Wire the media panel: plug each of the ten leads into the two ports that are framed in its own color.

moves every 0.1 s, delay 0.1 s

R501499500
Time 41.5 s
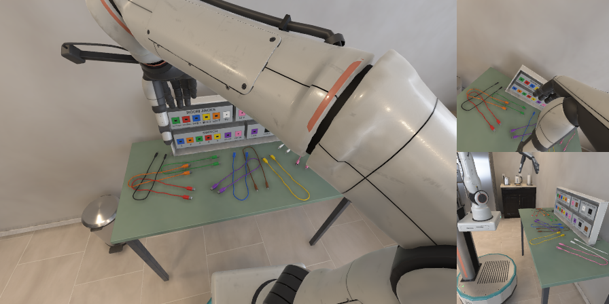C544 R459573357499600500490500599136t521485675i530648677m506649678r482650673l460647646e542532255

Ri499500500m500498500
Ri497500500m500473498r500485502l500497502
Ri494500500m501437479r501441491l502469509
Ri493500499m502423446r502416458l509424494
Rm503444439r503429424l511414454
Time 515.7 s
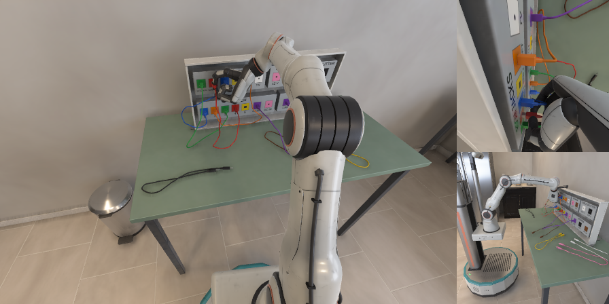C544 R482587436406510533506599486000t521552655i526579658m509564589r486561579l468560572e536547311

R500499502
R499499503
R499499503
hold
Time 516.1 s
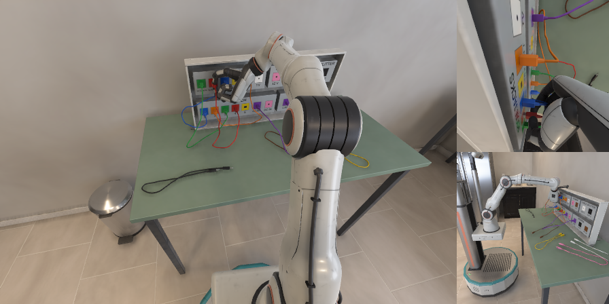C544 R482587437406511533506599486000t521552655i526579658m509564589r486561579l468560572e536547312

R500499501
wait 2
R499498503
R498497506
R497497505
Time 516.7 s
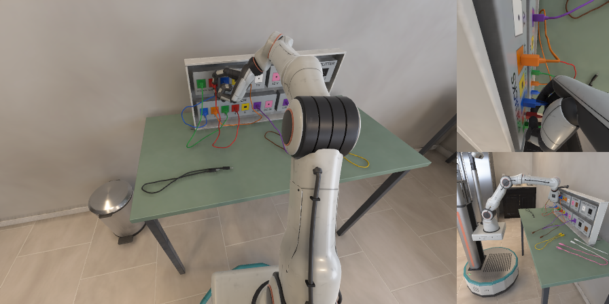C544 R481587438406511533506599485000t521552654i526580658m509564589r486561579l468560572e536548313

R496498503
R497500502
R499501502
R501501502
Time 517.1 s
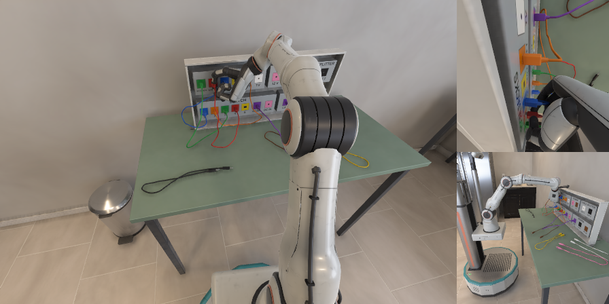C544 R481587438406510534506599486000t520552654i526580658m509564589r486561579l468560572e536548313

R503501503
R503500503
R503499503
R501498502
R499497502
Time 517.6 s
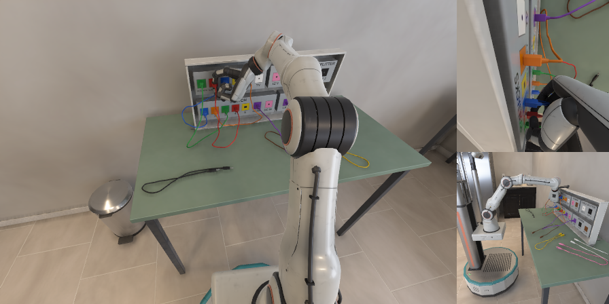C544 R482587438406510533506599485000t520553654i526580659m509564589r486561579l468560572e536548313

R498498502
R497499501
R499499502
R500500502
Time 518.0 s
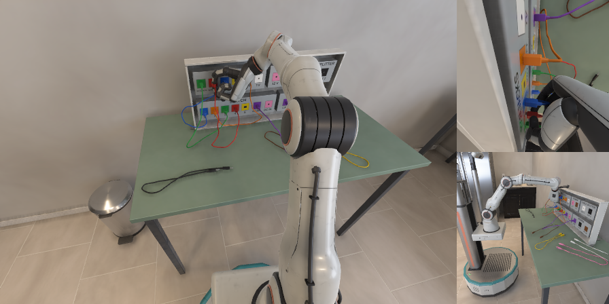C544 R481587438406510534506599485000t520553654i526580658m509564589r486561579l468560572e536548313

R501500502
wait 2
R501500501
R501499500
R501499499t508525485i506474481m500499504r500499502l501498503
Rt505509495i502491492m500497510r500499506l502496505
Rt504496500i500505498m499500511r500495510l501498508
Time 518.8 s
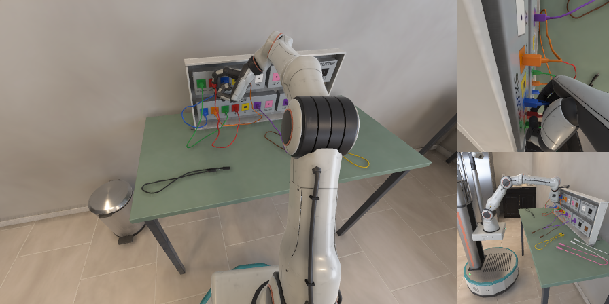C544 R481587438406510533506599486000t520552654i526580658m509563591r486560581l468558573e536548313

Rt504495500i499507498m499499513r500497511l501498510
Rt504494501i499507499l501499507
Rt502496501i499505500m500499505r500501504
R500499499t500499500r500500502l501500502
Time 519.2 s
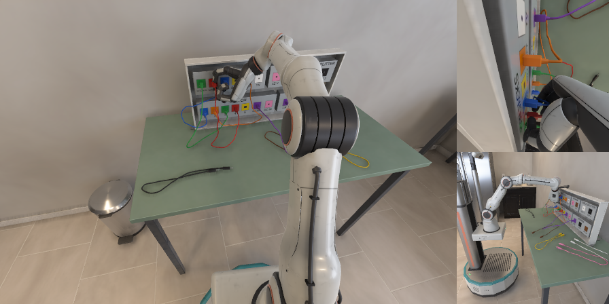C544 R481587438406511533506599486007t525547654i525587656m509562605r486557593l470555584e536548313

R500499498501499500500t499501500r500500501
R500499494505497502500
R501499490508496504500i500499500
R501500487509495504500
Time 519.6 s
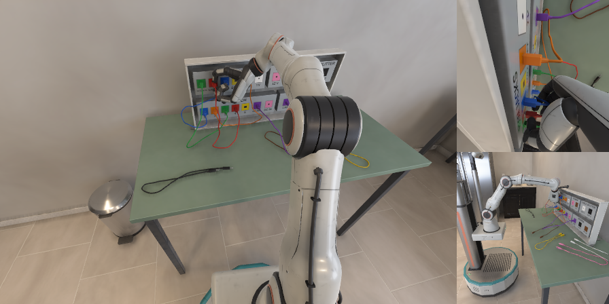C544 R481587436405506531504600492006t524547654i525588656m509562606r486557594l470555585e537546310

R501500489508495504500i500498500
R501499493505497502500
hold
hold
